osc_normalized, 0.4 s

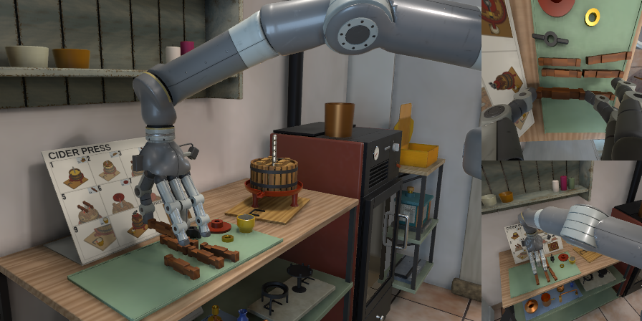R 650 428 79, -1 1 -100, -100 -2 1, 86, tips 0 -58 176, 30 98 174, 0 51 178, -30 104 172. Camera -27 891 381, 68 -70 -20, -72 -70 0

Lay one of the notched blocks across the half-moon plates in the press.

[0.003, -0.029, 0.044, 0.000, 0.000, 0.021, 0.06, 0.000, 0.000, 0.000, 0.000, 0.000, 0.000, 0.000, 0.000, 0.000, 0.000, -0.033, 0.015]
